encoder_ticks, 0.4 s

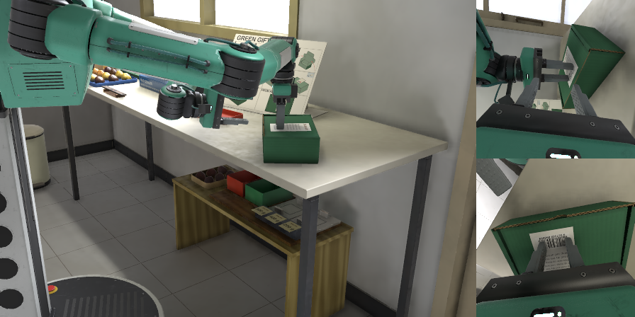R joints 76 12 -83 75 -104 90 75, 650 1 87, 0 0 -100, 23 97 0, 35. L joints 68 11 -107 114 -15 -113 11, 543 -21 139, 98 10 -16, -16 4 -99, 60. Torso joints 633. Base. Camera 255 -1302 483, 19 92 -35, 98 -20 0
2914,2188,1105,2902,861,3075,2906,35,2826,2174,832,3350,1882,767,2170,60,633,0,0,2048

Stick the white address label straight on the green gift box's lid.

2949,2185,1126,2884,891,3106,2888,75,2826,2174,832,3351,1882,766,2169,60,633,0,0,2048
